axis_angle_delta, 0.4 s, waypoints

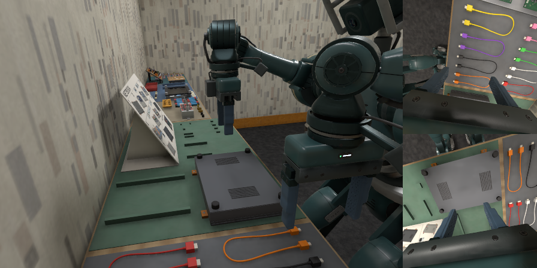R 433 10 197, 0 1 -100, 1 100 1, 59. L 366 314 159, 0 -1 -100, 100 -1 0, 90. Base. Camera 570 576 407, -12 -92 -37, -99 15 -5

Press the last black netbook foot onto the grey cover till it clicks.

done
